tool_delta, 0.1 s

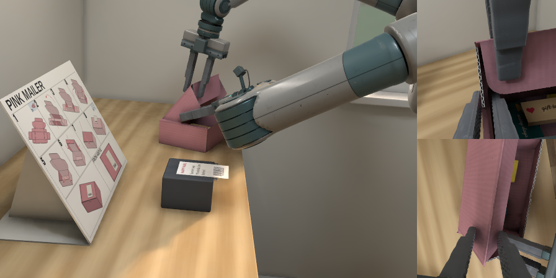R -20 304 1364, -17 98 7, 91 19 -38, 36. L -36 376 1337, -85 39 36, 40 1 92, 16. Base. Camera 475, 2 31 95, 100 -8 0

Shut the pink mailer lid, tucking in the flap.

R500499502500500500499 L500500501500499500503 B500500500
